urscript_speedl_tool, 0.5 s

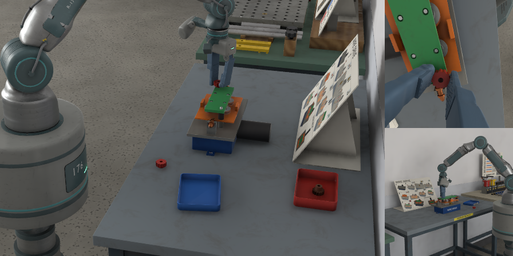R 86 795 1844, -1 100 -1, -74 0 67, 26. Base. Camera 941, 1 46 89, 100 -2 0

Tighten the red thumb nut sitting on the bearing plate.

speedl(in_tool([-0.023, -0.013, 0.003, 0.00, 0.01, 2.22]), a=5)
rq_move(254)
set_base([0.000, 0.000, 0.000])
